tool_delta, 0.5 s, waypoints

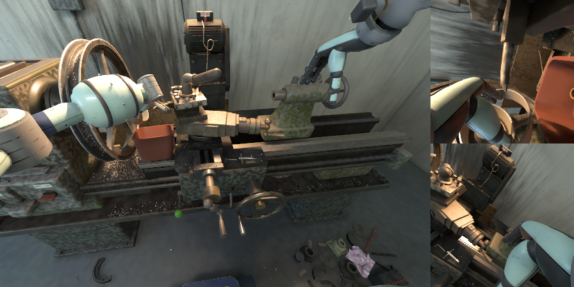R 258 168 404, 0 100 0, -13 0 99, 96, tips 15 -12 123, 21 106 124, 4 106 125, -13 107 122. L -324 346 594, -69 72 2, 6 8 -100, 84, tips 14 -4 127, 21 -103 125, 4 -104 126, -12 -105 122. Camera 517, 0 66 75, 100 0 0

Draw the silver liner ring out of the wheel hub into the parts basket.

R500500500500500500500 L523520490503536476512t512545480i500499499m501480494r493480491
